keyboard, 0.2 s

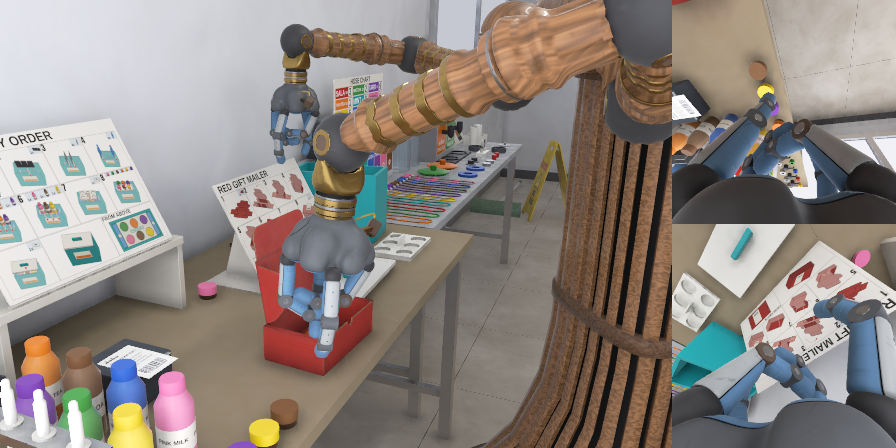R -111 290 1624, -4 100 1, -92 -5 39, 0, tips 0 36 115, 67 0 179, 0 -6 139, -67 0 179. L -25 418 844, -12 99 -2, 98 12 13, 0, tips 0 -35 115, 30 0 190, 0 7 139, -47 0 179. Base. Camera 1377, 0 29 96, 100 0 0

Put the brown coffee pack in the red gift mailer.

R> a9 r1 w47 q1 thumb 0 0 -2 L> thumb 0 0 1
